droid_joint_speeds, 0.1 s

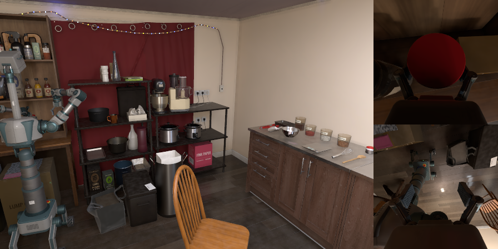R joints -5 134 42 122 -38 87 -129, 306 -231 296, 0 0 -100, 0 -100 0, 96. L joints 118 24 -126 78 -112 40 -110, 754 159 163, 79 -3 -62, -4 -100 0, 85. Torso joints 343. Base. Camera -2092 -815 821, 92 -27 -28, -28 -96 0

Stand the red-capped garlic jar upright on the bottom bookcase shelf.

[0.02, 0.00, 0.01, -0.03, 0.02, 0.03, -0.01, 0.00, -0.09, 0.06, 0.18, 0.01, -0.10, 0.10, -0.05, 0.21, -0.013, 0.000, 0.000, 0.00]
